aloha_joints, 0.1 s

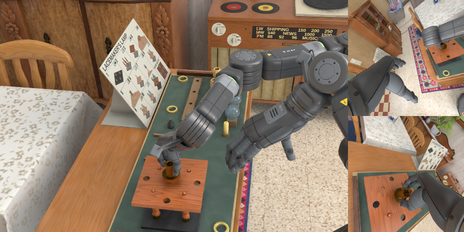R joints 91 -7 -88 54 56 -109 113, 566 17 197, 0 0 -100, 53 -85 0, 32, tips 15 23 125, 24 70 125, 6 70 126, -10 41 64, -22 39 57. L joints 115 59 -67 117 90 -104 57, 380 247 432, 0 0 -100, -100 0 0, 96, tips 15 12 123, 21 -106 124, 4 -106 125, -13 -107 122, -28 -104 102. Torso joints 367. Base. Camera 545 818 994, 0 -79 -61, -100 4 -6
[2.001, 1.025, -1.162, 2.044, 1.567, -1.818, 0.995, 1.00, 0.015, 0.012, 0.123, 0.021, -0.106, 0.124, 0.004, -0.106, 0.125, -0.013, -0.107, 0.122, -0.028, -0.104, 0.102, 1.585, -0.127, -1.535, 0.945, 0.971, -1.894, 1.972, 0.34, 0.015, 0.023, 0.125, 0.024, 0.070, 0.125, 0.006, 0.070, 0.126, -0.010, 0.041, 0.064, -0.022, 0.039, 0.057, 0.367, 0.000, 0.000, 0.000]

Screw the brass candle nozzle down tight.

[2.004, 1.023, -1.162, 2.042, 1.568, -1.821, 0.996, 1.00, 0.015, 0.012, 0.123, 0.021, -0.106, 0.124, 0.004, -0.106, 0.125, -0.013, -0.107, 0.122, -0.028, -0.104, 0.102, 1.606, 0.008, -1.570, 1.183, 0.970, -1.742, 1.782, 0.34, 0.015, 0.023, 0.125, 0.024, 0.070, 0.125, 0.007, 0.070, 0.126, -0.010, 0.041, 0.066, -0.021, 0.040, 0.058, 0.367, 0.000, 0.000, 0.000]
